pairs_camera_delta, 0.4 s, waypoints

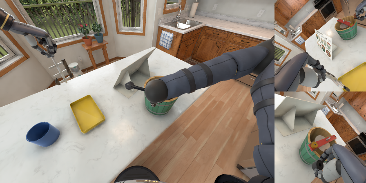R 86 54 522, 2 67 74, 36 -70 62, 11, tips 15 29 124, 16 65 125, 6 45 63, -10 43 56, -22 42 51. L -411 -177 477, 0 67 74, -77 47 -42, 0, tips 18 -38 124, 25 -52 126, 6 -54 125, -10 -43 56, -22 -42 51. Base. Head -2 48. Camera 664, 0 -67 -74

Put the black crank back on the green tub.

R: position x=+21 y=-49 z=+9 rotation rx=+0.5 ry=-16.7 rz=-19.9 grip=-11 thumb thumb_x=+2 thumb_y=+18 thumb_z=-6 index index_x=+3 index_y=-19 index_z=-6 middle middle_x=+0 middle_y=+0 middle_z=+0 ring ring_x=+0 ring_y=-1 ring_z=+0 little little_x=+0 little_y=+0 little_z=+0 | L: position x=+0 y=+0 z=+0 thumb thumb_x=-4 thumb_y=-11 thumb_z=-4 index index_x=-2 index_y=+6 index_z=-2 middle middle_x=-1 middle_y=+9 middle_z=-5 ring ring_x=+0 ring_y=+1 ring_z=+0 little little_x=+0 little_y=+0 little_z=+0 | base forward=+0 left=+0 turn_left=+0.0
